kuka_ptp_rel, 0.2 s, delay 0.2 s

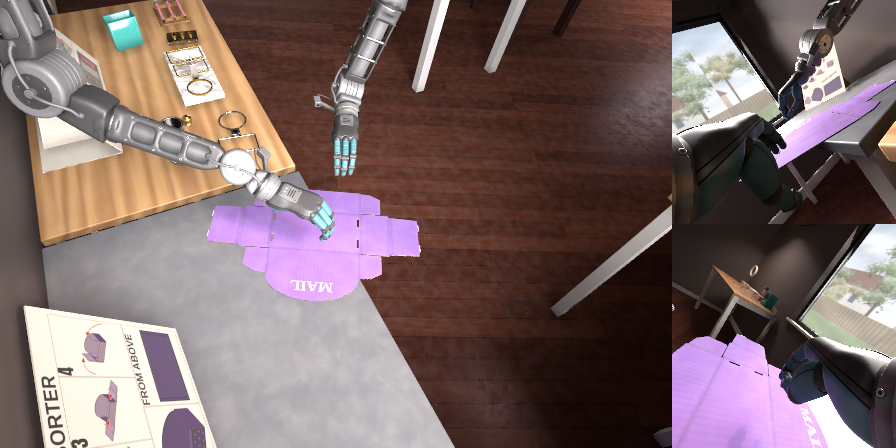R joints 15 9 -60 69 -28 -17 52, 472 94 826, 30 24 -92, 72 57 39, 0, tips 21 65 112, 21 73 125, -2 71 124, -13 70 121. L joints 33 50 -122 78 -93 -64 159, 311 254 786, 50 -33 -80, -68 42 -60, 66, tips 15 -7 124, 21 -88 126, 4 -87 125, -13 -88 122. Torso joints 545. Base. Camera 924 -209 1607, -46 36 -81, 53 84 7

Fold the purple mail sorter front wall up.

R: PTP_REL {A1 -1.79, A2 -3.03, A3 3.77, A4 -5.38, A5 -4.74, A6 4.24, A7 0.48}
L: PTP_REL {A1 -3.87, A2 -4.36, A3 2.36, A4 -5.58, A5 3.21, A6 -2.49, A7 0.21}
